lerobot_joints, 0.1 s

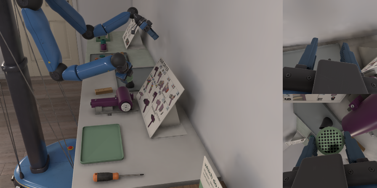R joints 16 7 104 45 -100 37, 517 -179 181, 27 65 -71, -54 -51 -67, 59. L joints 3 33 84 27 -75 -17, 751 154 301, 64 -41 -65, -37 -91 21, 50. Torso joints 793. Base. Camera 369 -1476 802, 15 86 -49, 99 -17 1
{"right_j1.pos": 16.0, "right_j2.pos": 7.2, "right_j3.pos": 103.5, "right_j4.pos": 45.3, "right_j5.pos": -100.3, "right_j6.pos": 36.6, "right_grip.pos": 62, "left_j1.pos": 3.2, "left_j2.pos": 33.1, "left_j3.pos": 84.3, "left_j4.pos": 27.1, "left_j5.pos": -75.3, "left_j6.pos": -16.5, "left_grip.pos": 53, "t1.pos": 793.1, "forward.pos": 0.0, "left.pos": 0.0, "turn_left.pos": 0.0}

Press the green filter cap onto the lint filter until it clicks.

{"right_j1.pos": 24.7, "right_j2.pos": 9.9, "right_j3.pos": 97.4, "right_j4.pos": 49.8, "right_j5.pos": -105.6, "right_j6.pos": 41.6, "right_grip.pos": 52, "left_j1.pos": 3.2, "left_j2.pos": 33.1, "left_j3.pos": 84.3, "left_j4.pos": 27.1, "left_j5.pos": -75.3, "left_j6.pos": -16.5, "left_grip.pos": 53, "t1.pos": 793.1, "forward.pos": 0.0, "left.pos": -0.1, "turn_left.pos": 0.0}
